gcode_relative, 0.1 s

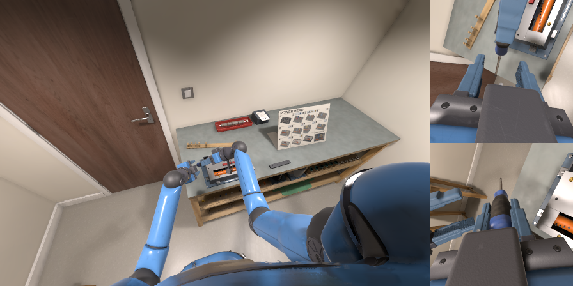R 584 -103 1047, 29 70 -65, 52 -69 -51, 30. L 553 -38 1067, 60 -41 -69, -80 -19 -58, 52. Base. Head -16 49. Camera 105 -22 1766, 63 -18 -76, -28 -96 0

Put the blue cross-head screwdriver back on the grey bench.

T1 G91 G1 X0.0 Y0.0 Z0.0 A0.0 B0.0 C0.0 S0.1
T2 G91 G1 X7.9 Y-5.4 Z-9.0
